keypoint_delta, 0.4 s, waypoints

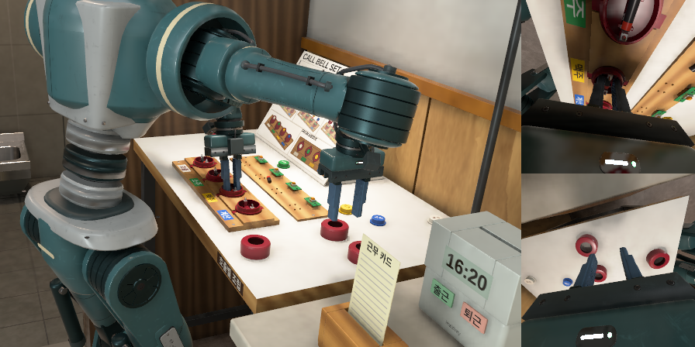R 188 458 982, 0 100 0, -91 0 -42, 42. L -31 540 1262, 11 96 -24, 91 0 42, 14. Base. Camera 575, 3 37 93, 100 -7 0

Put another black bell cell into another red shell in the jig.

R500500500 L503477504502501504494501500 B500500500
